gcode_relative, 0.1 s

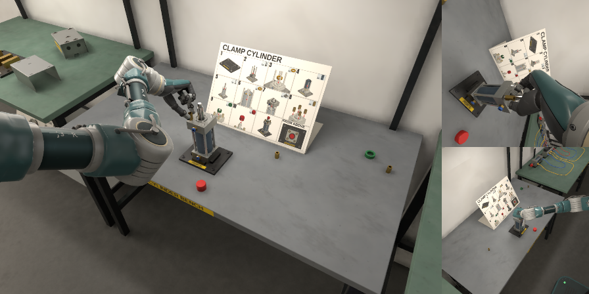R 664 -64 200, 8 -52 -85, 99 15 0, 5, tips 16 32 125, 16 60 125, 7 45 64, -10 42 56, -22 41 51. Base. Camera 56 -583 771, 61 42 -67, 52 -85 -6

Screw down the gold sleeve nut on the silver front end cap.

G91 G1 X-0.8 Y-1.2 Z-0.2 A-0.1 B0.0 C10.7 S8.2
M100 (thumb) -0.1 -1.5 0.1
M100 (index) 0.0 2.5 0.1
